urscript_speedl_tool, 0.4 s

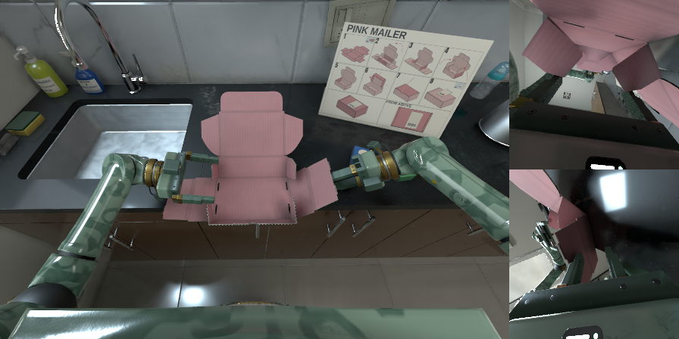R 203 485 301, -84 54 -1, 54 84 1, 40. L -110 457 298, 98 21 1, -1 -1 100, 110. Base. Head 0 54. Camera 1405, 0 81 58, 100 0 0

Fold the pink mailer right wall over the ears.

speedl(in_tool([0.000, 0.000, 0.000, 0.00, 0.00, 0.00]), a=5) # right
rq_move(163) # right
speedl(in_tool([0.029, -0.004, 0.007, -0.01, 0.00, 0.03]), a=5) # left
rq_move(27) # left
set_base([0.000, 0.000, 0.000])
set_head([0.00, 0.00])
